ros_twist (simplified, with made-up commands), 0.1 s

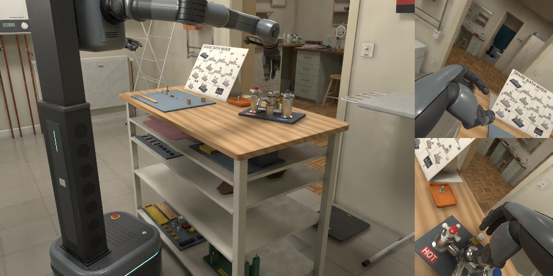R 529 -569 1033, -2 0 -100, 97 26 -2, 43, tips 17 17 124, 26 76 125, 6 77 125, -13 40 67. L 587 358 1109, 19 -91 -38, -98 -21 0, 19, tips 17 -22 124, 26 -71 125, 6 -44 75, -13 -40 67. Base. Camera -808 -1313 1288, 73 60 -34, 63 -78 -1

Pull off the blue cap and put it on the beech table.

right_twist: {linear: {x: 0.002, y: -0.063, z: 0.002}, angular: {x: -0.06, y: -0.03, z: -0.75}}
right_gripper: {position: 0.043}
right_thumb: {thumb_x: 0.000, thumb_y: 0.000, thumb_z: 0.000}
right_index: {index_x: 0.000, index_y: 0.000, index_z: 0.000}
right_middle: {middle_x: 0.000, middle_y: 0.000, middle_z: 0.000}
right_ring: {ring_x: 0.000, ring_y: 0.000, ring_z: 0.000}
left_twist: {linear: {x: 0.000, y: 0.000, z: 0.000}, angular: {x: 0.00, y: 0.00, z: 0.00}}
left_gripper: {position: 0.019}
left_thumb: {thumb_x: 0.000, thumb_y: 0.000, thumb_z: 0.000}
left_index: {index_x: 0.000, index_y: 0.000, index_z: 0.000}
left_middle: {middle_x: 0.000, middle_y: 0.000, middle_z: 0.000}
left_ring: {ring_x: 0.000, ring_y: 0.000, ring_z: 0.000}
cmd_vel: {linear: {x: 0.000, y: 0.000}, angular: {z: 0.00}}
